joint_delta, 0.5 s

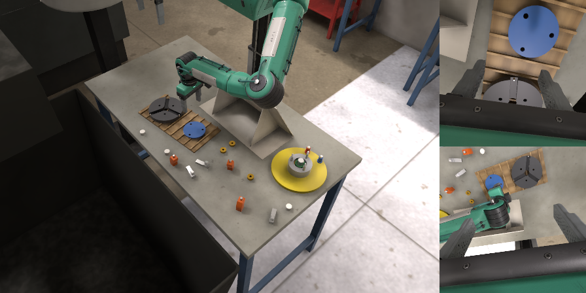R joints 90 16 -69 102 -85 111 -93, 501 4 1400, 0 0 -100, 0 -100 0, 110. L joints 58 29 -98 110 55 -80 7, 416 72 987, -1 1 -100, 98 19 0, 75. Torso joints 911. Base. Camera 1043 1001 2023, -42 -50 -76, -76 65 -1

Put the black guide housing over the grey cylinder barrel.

R500500500500500500500500 L469337505363482491595500 B500500500
